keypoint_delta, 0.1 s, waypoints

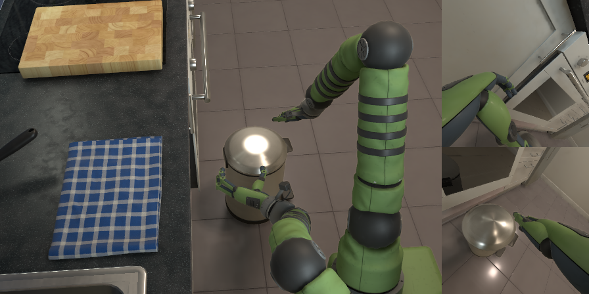R 219 1185 1039, 7 97 -23, -29 24 93, 31, tips 63 122 85, 27 162 112, 4 174 119. L 37 1158 904, -12 26 96, 99 2 12, 104, tips 15 19 143, 23 -100 144, 6 -100 144. Camera 1624, -2 76 65, 100 2 0

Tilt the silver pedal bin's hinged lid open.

R544546484510503508495502512t501500501i500500500m500500500 L499500500506501500497500500t500501500i500500500m500500500
